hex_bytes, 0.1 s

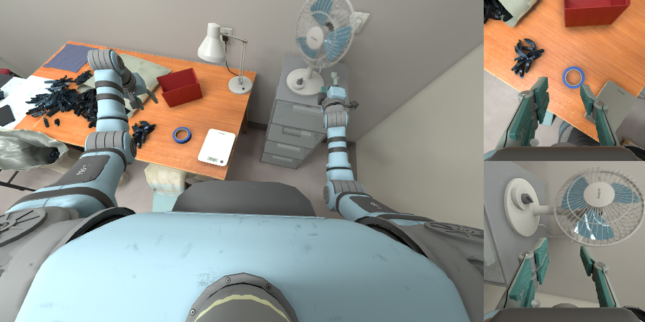R 356 471 547, 23 19 95, 4 -98 18, 50. L -390 509 490, -11 94 32, 94 0 33, 50. Camera 892, 0 92 40, 100 0 0

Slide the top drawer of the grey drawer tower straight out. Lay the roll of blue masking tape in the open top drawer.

8007A581280080080095D7E180086180080080095C
